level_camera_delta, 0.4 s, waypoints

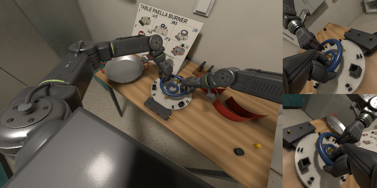R 223 475 309, -1 100 -2, -78 1 63, 1, tips 12 33 104, 19 48 105, 5 45 104, -9 36 47, -18 35 43. L 119 475 392, -1 100 -2, -77 0 64, 1, tips 13 -31 104, 19 -47 105, 5 -44 105, -9 -36 47, -18 -35 43. Base. Head 29 58. Camera 542, 0 85 53, 100 0 0

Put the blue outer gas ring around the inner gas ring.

R500512500500500500499t501511496i500495498m500497499r500500500l501498501 L500512500500500500499t501488496i499508497m500502499r501501500l500500500 B500500500
